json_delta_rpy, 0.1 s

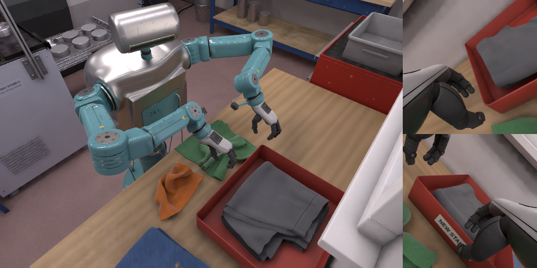R 504 -22 136, 13 3 -99, 97 20 13, 35, tips 16 24 124, 21 72 125, 4 75 125. L 542 177 148, 1 -1 -100, -98 -20 -1, 43, tips 15 -19 124, 21 -76 125, 4 -78 125. Base. Camera 806 -478 867, -45 50 -74, 74 67 0

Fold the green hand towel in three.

{"right": {"position": {"x": -6.7, "y": 5.0, "z": -6.9}, "rotation": {"roll": 0.1, "pitch": -0.3, "yaw": 0.1}, "grip": 0.26, "thumb": {"thumb_x": 0.1, "thumb_y": -1.2, "thumb_z": -0.1}, "middle": {"middle_x": 0.0, "middle_y": -1.4, "middle_z": 0.0}}, "left": {"position": {"x": -3.6, "y": 3.0, "z": -7.4}, "rotation": {"roll": -0.1, "pitch": 0.3, "yaw": 1.2}, "grip": 0.38, "thumb": {"thumb_x": 0.0, "thumb_y": 2.5, "thumb_z": 0.8}, "index": {"index_x": 0.0, "index_y": -1.4, "index_z": 0.4}}}
